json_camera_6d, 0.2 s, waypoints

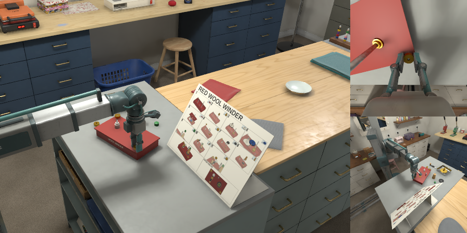R -154 118 1465, -3 83 56, 59 47 -66, 24. Base. Camera 986, 4 -83 -56
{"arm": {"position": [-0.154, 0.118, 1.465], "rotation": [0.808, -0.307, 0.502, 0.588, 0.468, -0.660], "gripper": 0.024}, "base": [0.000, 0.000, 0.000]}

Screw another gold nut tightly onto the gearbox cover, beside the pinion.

{"arm": {"position": [-0.154, 0.118, 1.465], "rotation": [0.999, 0.051, -0.017, -0.043, 0.556, -0.830], "gripper": 0.015}, "base": [0.000, 0.000, 0.000]}
